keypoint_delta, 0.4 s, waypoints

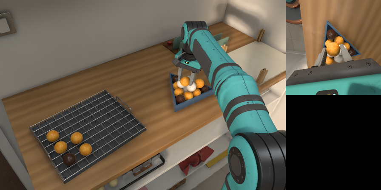R 197 658 791, 0 100 0, -83 0 55, 43. Camera 781, 1 69 73, 100 -2 0

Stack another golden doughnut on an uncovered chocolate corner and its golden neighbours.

R499521499496499503504499498
